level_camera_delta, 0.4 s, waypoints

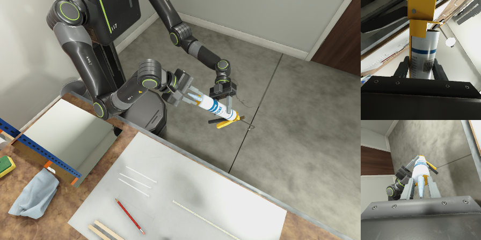R 52 564 452, 70 71 14, -52 62 -58, 29. L 170 688 471, -8 25 -96, 71 -67 -23, 50. Camera 1612, -1 85 53, 100 1 0

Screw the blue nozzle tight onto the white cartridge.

R499499501459458492480 L500499500500500500460
